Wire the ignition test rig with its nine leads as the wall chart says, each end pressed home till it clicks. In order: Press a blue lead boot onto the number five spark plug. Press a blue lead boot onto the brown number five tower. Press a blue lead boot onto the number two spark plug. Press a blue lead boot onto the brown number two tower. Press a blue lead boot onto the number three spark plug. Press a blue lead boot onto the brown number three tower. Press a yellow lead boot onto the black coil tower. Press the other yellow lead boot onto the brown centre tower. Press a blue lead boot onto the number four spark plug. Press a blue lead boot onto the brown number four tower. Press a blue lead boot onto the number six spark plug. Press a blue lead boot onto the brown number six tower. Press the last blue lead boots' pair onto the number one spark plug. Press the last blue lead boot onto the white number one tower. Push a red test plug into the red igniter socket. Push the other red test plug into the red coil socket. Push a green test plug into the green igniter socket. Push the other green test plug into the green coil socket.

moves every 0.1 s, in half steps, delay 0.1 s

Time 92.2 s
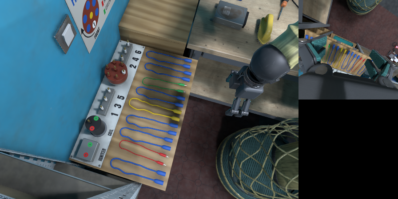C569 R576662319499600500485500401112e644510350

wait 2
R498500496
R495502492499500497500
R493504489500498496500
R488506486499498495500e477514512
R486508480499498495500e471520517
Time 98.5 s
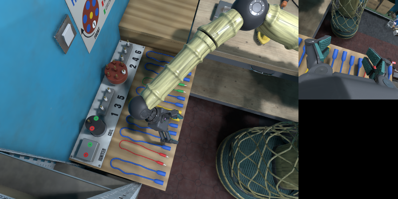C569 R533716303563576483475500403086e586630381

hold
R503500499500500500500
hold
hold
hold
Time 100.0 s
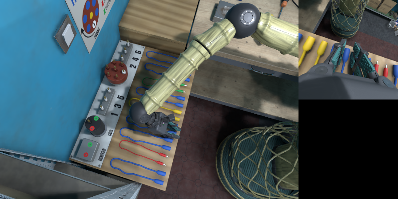C569 R533729303564575483476499403024e584640380

hold
hold
hold
R500500500500500500477
hold
hold
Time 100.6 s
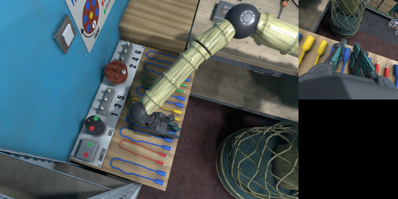C569 R533730303564575483476499403019e584640380

hold
R500496500
R500476500502500501500
R497454505501500505500
R485442517505504526500
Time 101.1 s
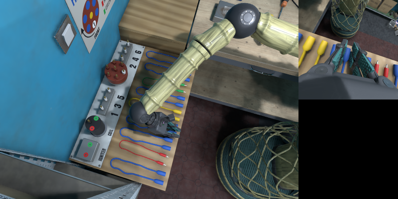C569 R533728303564575484476500403017e584638380

R471444532511506547500e537410546
R463450541516506561500e547398550
R460458543518508567500e554394547
R458460542518508570500e555392533
R460462543518508570500e554394519
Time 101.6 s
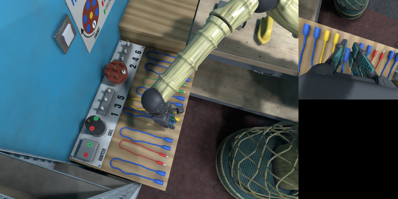C569 R526715312526596492471500404017e594615390

R460464543521508569500e551396501
R459466541522508567500e544400478
R457470540523508566500e537406459
R457474540523508566500e527410432
R453482539525512559500e509432416
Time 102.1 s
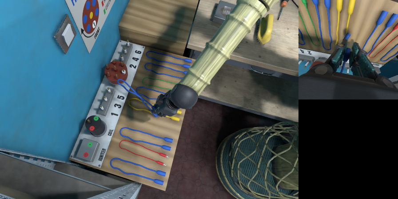C569 R515706323466593512464499407017e607589388

R445488537523518554500e489460402
R433500534522528544500e469496401
R425510531519536535500
R421518529516540524500
R418520527511538516500
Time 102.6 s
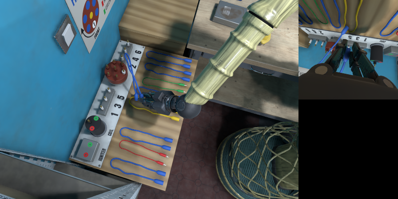C569 R497704335437564543443499418017e599585362

R420514524506530509500e452562452
R423508523503522502500e462558477
R427502524498512496500
R429500520492504493500
R430498518491500492500
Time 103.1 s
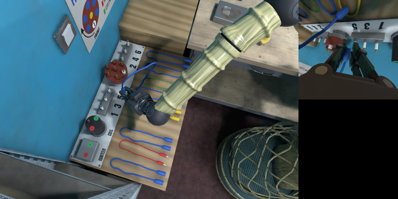C569 R477707342446562557427500431017e590599356

R432496520491500492500e482546515
R443498517492500493500e484542514
R458500512494500494500e488534509
R475498506
hold
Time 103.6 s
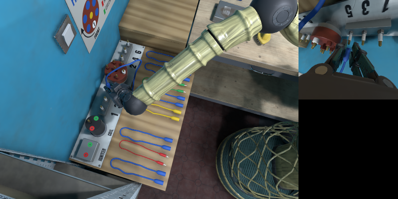C569 R463706346450569553427500432017e587607359

R498498499
hold
hold
hold
hold
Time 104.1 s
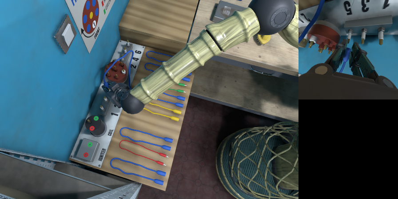C569 R462706347450569552427499431017e586608359

hold
hold
hold
R502504501
R503510502
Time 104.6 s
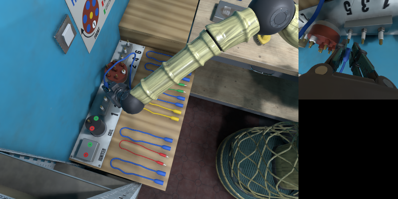C569 R462706347450569552427499431017e586608359

R502516504499498497500
R502522504
R502526504
R502526501
R501526498
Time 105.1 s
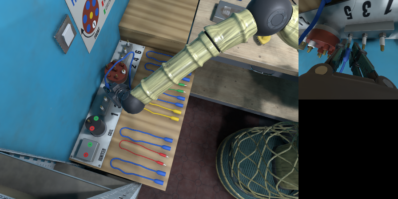C569 R462711348451570552428500431017e586610359

R504528498
R504528498e493518503
R503532499
R503528499
R503522499
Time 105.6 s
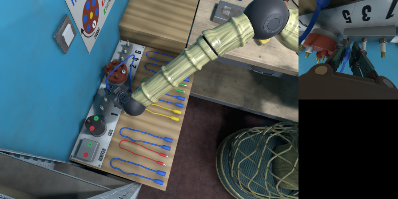C569 R462714348449568553428500431017e584613358

R503510499
R503498499
R503496499
hold
hold
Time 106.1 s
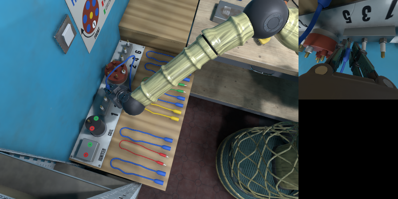C569 R462714348450570552428500431017e585612359

R501496498
hold
hold
hold
R503496499500500500510
R503496499500500500509
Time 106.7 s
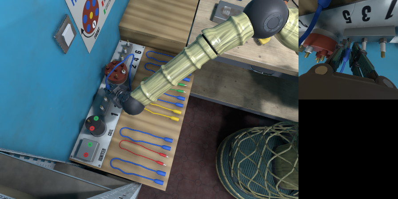C569 R462714348451570552428500431017e585612359

hold
hold
R503500495
R512496488
R525488478
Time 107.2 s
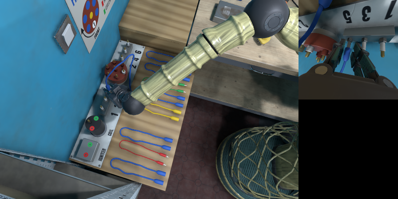C569 R463714347451570552428500431026e585612359

R539482467e512470500
R556476469498500499500
R570466484496502495500
R581456498494500491500e539434540
R588452509492500490500e547434557
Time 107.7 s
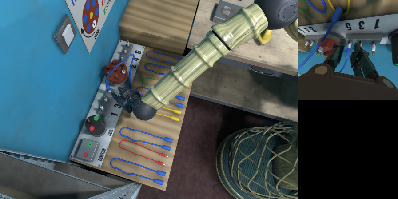C569 R474708341451571551428500431026e590601360

R581458514491502492500e547442554
R563466512492502493500e538456542
R540478508495500492500e525474529
R520492503e511490513
hold
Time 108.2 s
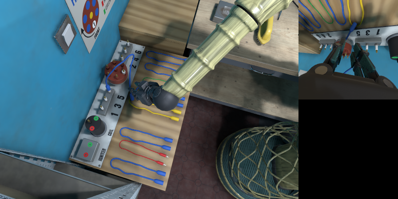C569 R493699342455577546428499431026e600587371

R500500500
hold
hold
hold
R498506499497506498522
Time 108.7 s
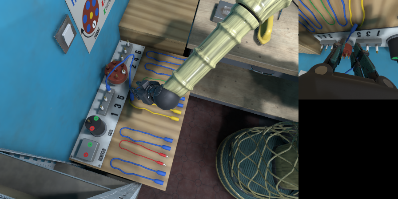C569 R493698343456578545428500431026e601587372

R496514495492512493500
R492528490487522487500
R490544485480532483500
R485556482472542481500e460576504
R485562479466546479500e459590510
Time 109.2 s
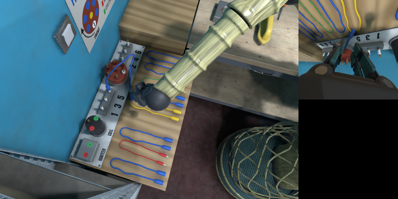C569 R492704341470585543418500443026e596594371

R484562481464546483500e465586511
R485554482468542487500e474576512
R492530490481526493500
R498510496
hold
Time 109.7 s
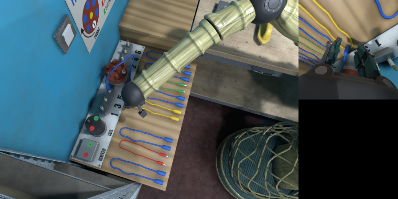C569 R488719336495597524403501477048e588614373

R502500497499500502500
hold
R500500500
R500498500
hold
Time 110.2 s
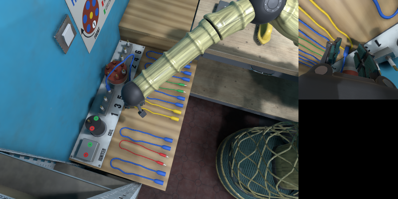C569 R488719336495597523403500478048e588614374

R499502502500500500484
R498510508
R496520514500498500500
R491534523
R490542529
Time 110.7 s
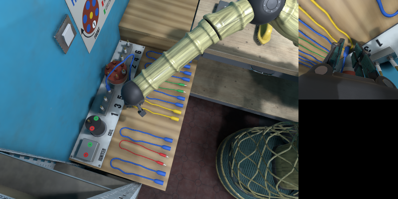C569 R487721338494597523403500477032e588615374

R491540527
R495528520499500502500
R498512511
Re499508509
R500500500
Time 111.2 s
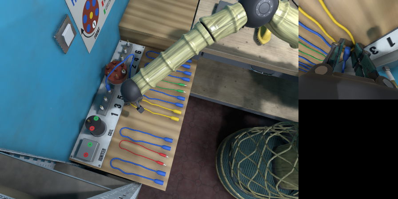C569 R486729344494597522403499477032e587620376

hold
hold
hold
hold
hold
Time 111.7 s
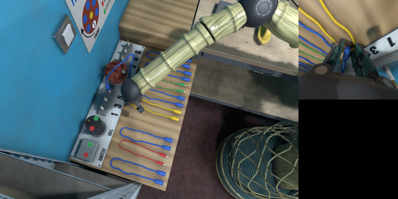C569 R486729344494597523403499477032e587621377

R500500500500500500468
hold
hold
hold
R501484498
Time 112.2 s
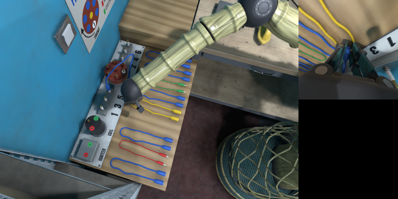C569 R486729344494597523403499477017e587621377

R502460501500498500500
R505428508508486502500
R509402520517466506500e533426515
R513390529524450510500e544412527
R510394537527444514500e554410535
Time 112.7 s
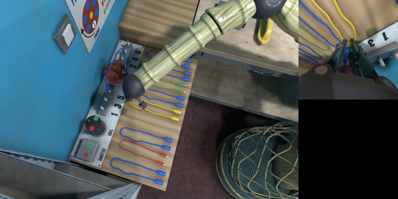C569 R487716346489596527406499465017e591611378

R496408545525442517500e554422538
R478428548520444517500e548450543
R457450556516446517500e535480550
R434472563513446517500e523508554
R419486568510446518500e512530557
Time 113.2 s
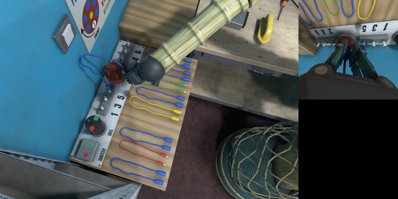C569 R484694358459585533437500422017e604595389

R412494568507448519500e509544559
R421506557504460516500e497550543
R438530537503478511500e483552516
R458534515501492505500
R480518502
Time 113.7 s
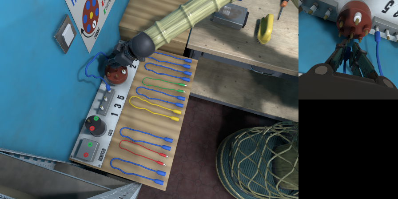C569 R464694374439577518471500404017e604606400

R497502498
hold
hold
R498502499
hold
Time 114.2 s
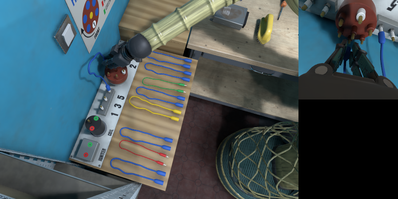C569 R461697375438576518472500404017e602608399

hold
hold
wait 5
R501508498
R503516499
R503524499
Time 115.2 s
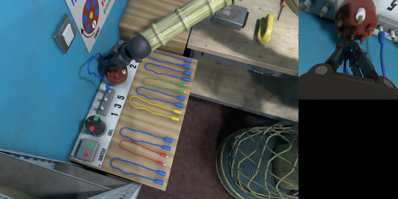C569 R461698375438577518472500404017e602609399

R501526498502500501500
R500526500
R502528497
R501530498498500499500
R501532498
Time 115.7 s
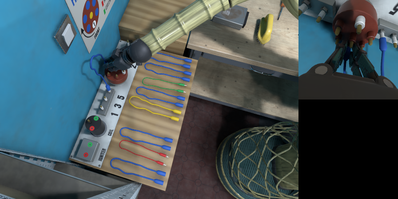C569 R461703375437575519471501404017e601610398

R501530498
R503522499
R503510499e500510507
R501498498e502506508
R501496498
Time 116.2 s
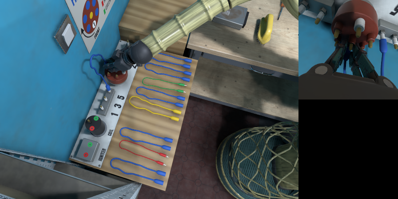C569 R461704375436575519471500404017e601611398

R501494498
hold
hold
R502496497500500500510
R502496497500500500509
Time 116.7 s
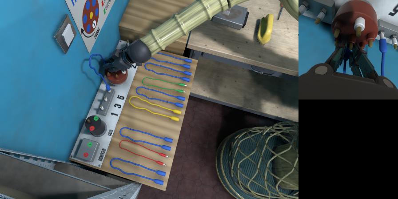C569 R461704375438576519471500404017e601611398

hold
R502498501
R502498501
R507492500
R515484495
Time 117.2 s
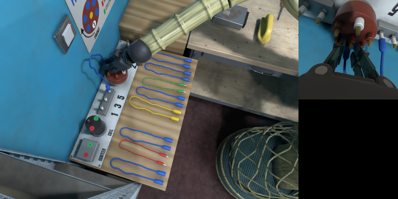C569 R462703375438576519471500404026e601611399

R524474491
R535466489
R545458488
R556460485499500497500e537462525
R564466483498500492500
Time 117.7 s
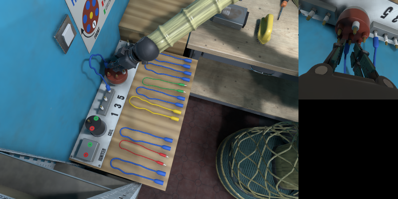C569 R469696372438576518471500404026e606602401

R571474480497500489500
R577478477498500487500e538466523
R574484479498500487500
R558490486497500489500
R536496491498500492500
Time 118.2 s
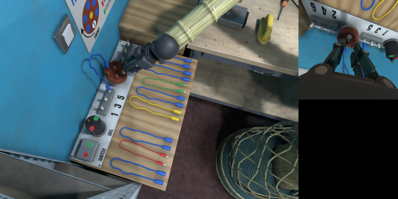C569 R488689367444581517472500404026e617593407

R515498495
R505500496499500497500
hold
hold
hold
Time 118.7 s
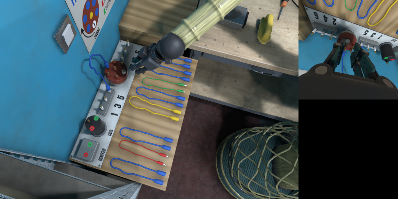C569 R493689365447583516472500404026e619591408

R509504496497500493538
R523512493496500484500
R543524487493500470500e497518510
R564534480488500458500e492528514
R580544476487500445500e484538514
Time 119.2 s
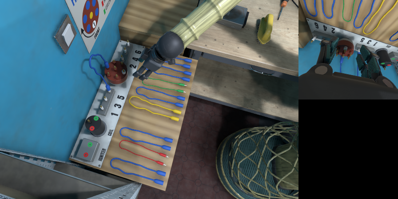C569 R501694362465593510471500404064e618595410

R591548473483500436500e478546510
R598552470480500432500e472552504
R599550469480500432500e468558499
R599550469482500430500e464562494
R596548469483500431500e462568493
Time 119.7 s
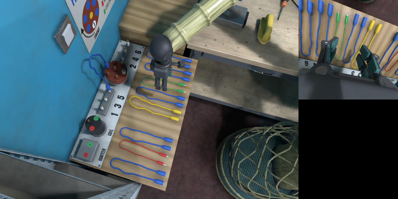C569 R524705355516599494471499404064e613605412

R592546472483500436500
R583542475484500441500
R563530482489500453500
R542520485492498467500
R523510493
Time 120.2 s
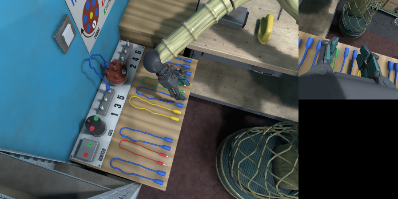C569 R544716348561577482471500404064e605620410

R509504496499500495500
R503500499
hold
hold
hold
R498512499500502500464e498514503
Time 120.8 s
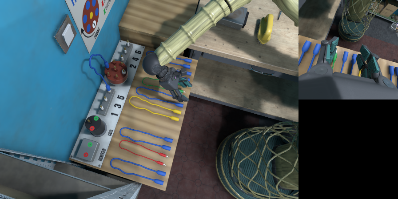C569 R546716347564574481472500404064e604622410

R498526496
R498542496
R498550496500502500500
R499546497
R500532500e495524501
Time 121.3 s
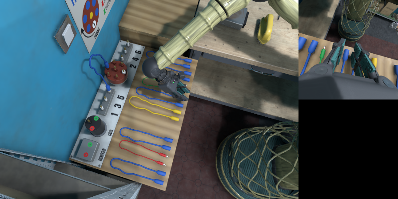C569 R546725347564574480470500404028e602627409

R500518500e500516504
Re500502500
hold
hold
R501500498
